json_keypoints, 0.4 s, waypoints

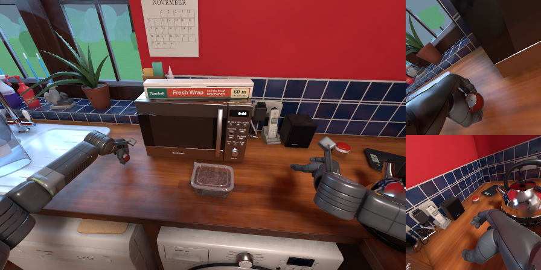R 488 -331 1098, 79 21 -58, 26 -97 0, 60, tips 15 9 125, 23 84 126, 6 84 126, -10 40 66, -21 39 60. L 680 364 955, 12 2 -99, -98 -16 -12, 39, tips 15 -18 124, 21 -72 125, 4 -72 125, -12 -66 122, -28 -68 109. Base. Head 0 34. Camera 82 0 1494, 82 0 -57, 0 -100 0
{"right": {"points": [392.6, -356.1, 1166.8, 477.4, -292.4, 1097.7, 497.7, -369.6, 1097.7], "thumb": [14.9, 9.2, 124.5], "index": [23.4, 84.2, 125.6], "middle": [6.1, 83.9, 125.5], "ring": [-10.0, 40.5, 65.7], "little": [-21.4, 39.1, 59.6]}, "left": {"points": [665.8, 361.2, 1074.2, 651.1, 359.0, 951.4, 709.3, 368.8, 958.7], "thumb": [15.3, -17.9, 124.3], "index": [21.5, -72.2, 125.3], "middle": [3.7, -72.5, 125.3], "ring": [-12.1, -65.8, 121.8], "little": [-27.5, -67.8, 109.2]}, "base": [0.0, 0.0, 0.000], "head": [0.000, 0.601]}

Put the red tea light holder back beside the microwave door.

{"right": {"points": [392.2, -356.0, 1167.3, 476.9, -292.1, 1098.3, 497.5, -369.9, 1098.4], "thumb": [14.9, 9.3, 124.5], "index": [23.4, 84.4, 125.6], "ring": [-9.9, 40.8, 65.3], "little": [-20.7, 39.3, 59.1]}, "left": {"points": [604.8, 235.8, 1076.2, 596.8, 234.4, 954.4, 641.0, 241.9, 959.7], "thumb": [16.0, -32.5, 121.6], "index": [21.1, -63.1, 123.5], "middle": [3.9, -66.6, 124.0], "ring": [-12.1, -65.7, 121.8], "little": [-27.5, -67.7, 109.2]}, "head": [0.000, 0.604]}
